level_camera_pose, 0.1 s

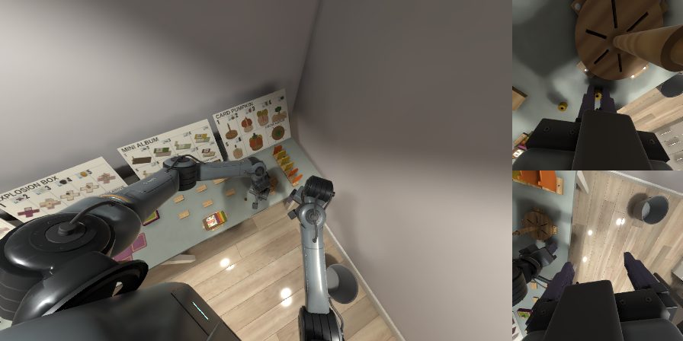R 183 698 180, 0 100 0, 79 0 -62, 94. L 18 909 289, 0 100 0, 90 0 -44, 14. Base. Camera 924, 0 90 44, 100 0 0
R546674295500600500579500438094 L505727322500600500590500456014 B500500500

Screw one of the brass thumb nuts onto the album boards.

L505727322500600500590500456007
